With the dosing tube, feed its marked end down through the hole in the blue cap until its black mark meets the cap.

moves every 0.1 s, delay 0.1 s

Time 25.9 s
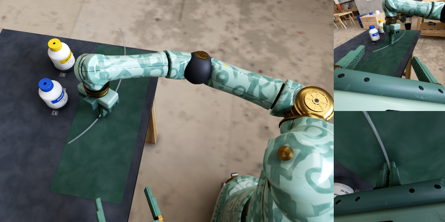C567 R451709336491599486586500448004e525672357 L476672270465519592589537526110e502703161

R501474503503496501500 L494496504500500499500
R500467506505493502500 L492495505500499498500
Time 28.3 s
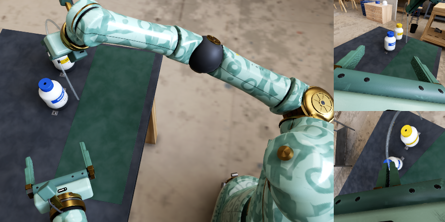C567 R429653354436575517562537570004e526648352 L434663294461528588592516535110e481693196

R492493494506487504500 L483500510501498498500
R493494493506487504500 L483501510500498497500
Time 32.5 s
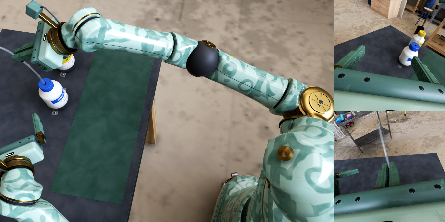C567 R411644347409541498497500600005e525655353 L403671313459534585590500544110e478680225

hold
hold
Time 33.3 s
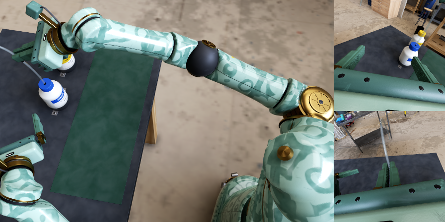C567 R411644346409541497497500600005e525655353 L403671313459534585590500544110e478680225

hold
hold
R501499501
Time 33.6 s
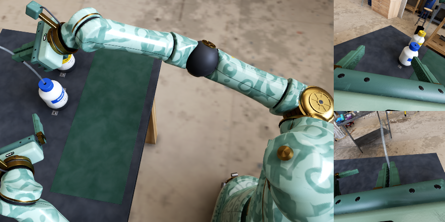C567 R411644346409541497497500600005e525655353 L403671313459534585590500544110e478680225

R501500501
R501501500
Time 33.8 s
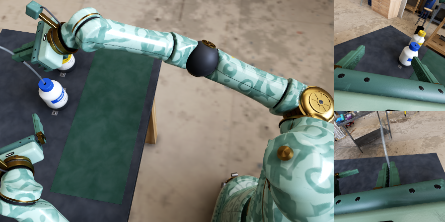C567 R411644347409541497497500600005e525655353 L403671313459534585590500544110e478680225

R501501500
R501501500
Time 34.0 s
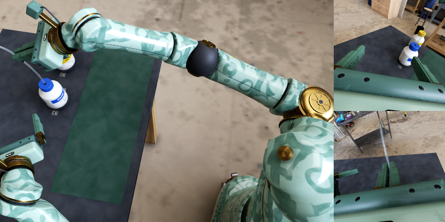C567 R411645347409541497497500600005e525656354 L403671313459534585590500544110e478680225

R501501500
R501502499
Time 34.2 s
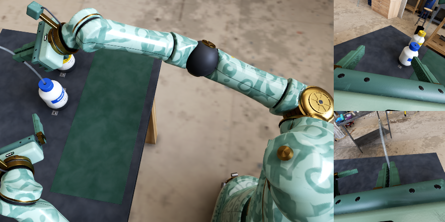C567 R411645347409541497497500600005e525656354 L403671313459534585590500544110e478680225

R501503499
R501505500
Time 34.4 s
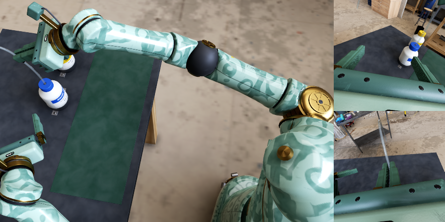C567 R411646347409541498497500600005e525657354 L403671313459534585590500544110e478680225

R501506500e503503506
R501508500
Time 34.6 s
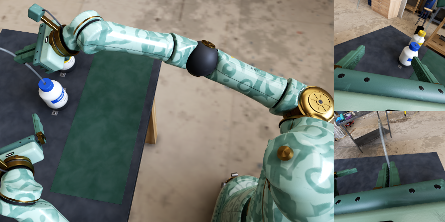C567 R411647347409541497497500600005e525657356 L403671313459534585590500544110e478681225

R501508500500499500500
R501505499
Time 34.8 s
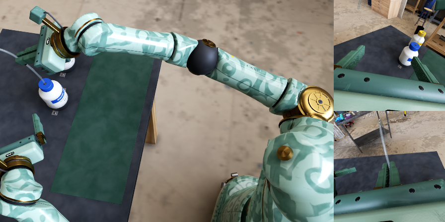C567 R411649347409541497497500600004e526659357 L403671313459534585590500544110e478681225

hold
hold
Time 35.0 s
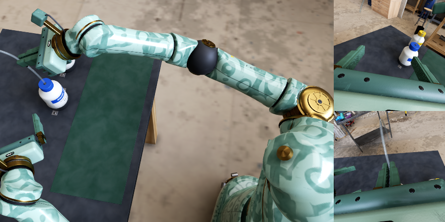C567 R411650347409541497496500600005e526659357 L403671313459534585590500544110e478681225

hold
R501499500
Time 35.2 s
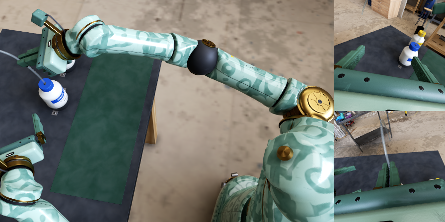C567 R411650347409541497496500600005e526659357 L403671313459534585590500544110e478681225

hold
hold
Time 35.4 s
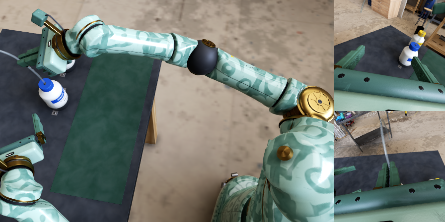C567 R411650347409541497496500600005e526659357 L403671313459534585590500544110e478681225

hold
hold
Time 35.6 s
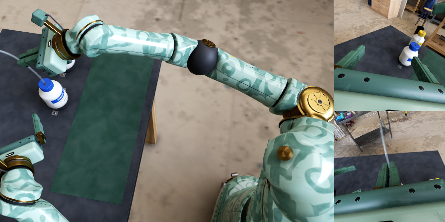C567 R411650347409541497496500600005e526659357 L403671313459534585590500544110e478681225

hold
hold
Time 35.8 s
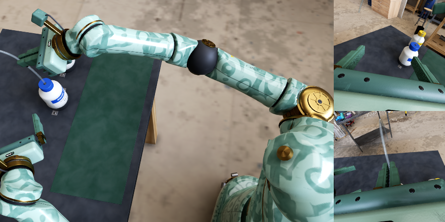C567 R411650347409541497496500600005e526659357 L403671313459534585590500544110e478681225

hold
hold
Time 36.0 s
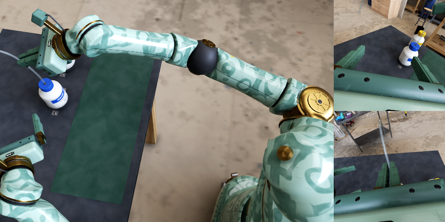C567 R411650347409541497496500600005e526659357 L403671313459534585590500544110e478681225

hold
hold
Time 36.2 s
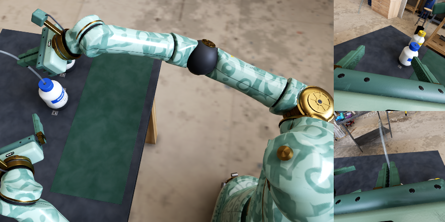C567 R411650347409541497496500600005e526659357 L403671313459534585590500544110e478681225

hold
hold
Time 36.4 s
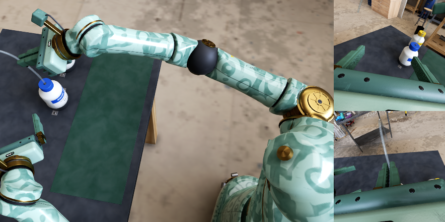C567 R411650347409541497496500600005e526659357 L403671313459534585590500544110e478681225

hold
hold
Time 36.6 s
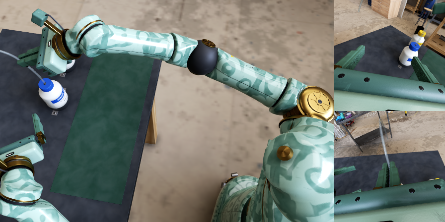C567 R411650347409541497496500600005e526659357 L403671313459534585590500544110e478681225

hold
hold
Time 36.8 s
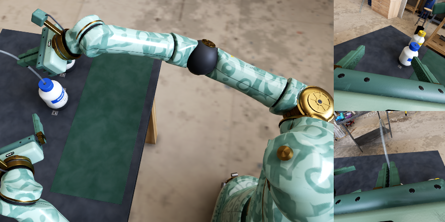C567 R411650347409541497496500600005e526659357 L403671313459534585590500544110e478681225

hold
hold
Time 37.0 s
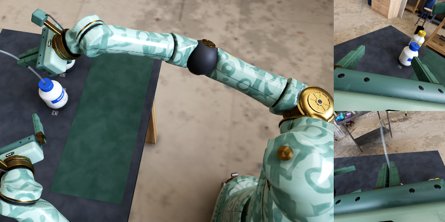C567 R411650347409541497496500600005e526659357 L403671313459534585590500544110e478681225

R501504500500500501500
R502510500
